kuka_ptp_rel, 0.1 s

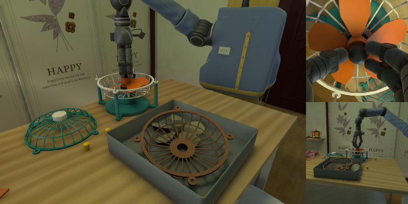R joints 138 40 -129 108 -76 32 105, 718 -298 162, 0 -1 -100, 72 70 -1, 26, tips 0 -26 176, 15 22 178, -15 23 178. Torso joints 459. Base. Camera 1295 236 384, -75 -51 -43, -56 83 -1

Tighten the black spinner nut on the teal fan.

PTP_REL {A1 0.16, A2 -0.06, A3 0.05, A4 -0.13, A5 -0.18, A6 0.21, A7 -0.14}
GRIP(29.1)
